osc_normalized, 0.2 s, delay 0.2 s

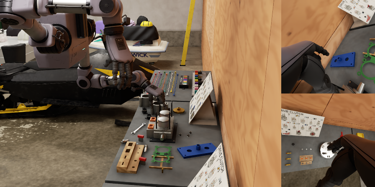R 377 -455 1451, -40 23 -89, 71 -54 -46, 96, tips 15 -12 123, 26 105 124, 5 106 125, -16 106 122, -40 102 103. L 443 283 1039, 28 2 -96, -84 48 -23, 71, tips 15 12 123, 26 -105 124, 5 -43 74, -11 -40 66, -27 -38 60. Base. Camera 637 -1482 1753, -16 93 -33, 99 16 -2

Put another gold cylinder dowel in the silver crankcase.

[0.000, 0.000, 0.000, 0.000, 0.000, 0.000, -1.00, 0.000, 0.000, 0.000, 0.000, 0.000, 0.000, 0.000, 0.000, 0.000, 0.000, 0.000, 0.000, 0.000, 0.000, 0.000, 0.000, 0.000, 0.000, 0.000, 0.000, 0.000, -0.48, 0.000, 0.000, 0.000, 0.000, 0.000, 0.000, 0.000, 0.000, 0.000, 0.000, 0.000, 0.000, 0.000, 0.000, 0.000, 0.066, -0.376, -0.001]
